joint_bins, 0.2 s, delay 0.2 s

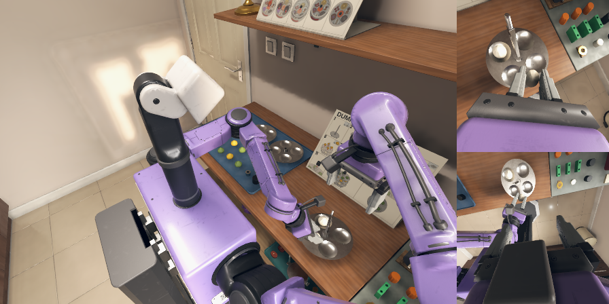R joints 152 53 67 112 0 -131 103, 369 -210 398, 0 0 -100, 0 -100 0, 94. L joints 96 3 79 115 29 86 61, 372 -152 125, 48 -33 -81, -57 -82 0, 30. Torso joints 766. Base. Camera -27 -378 863, 36 66 -66, 83 -54 -10

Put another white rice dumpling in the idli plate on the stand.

128 128 128 128 128 128 128 255 124 126 126 123 127 123 127 77 128 128 128 128
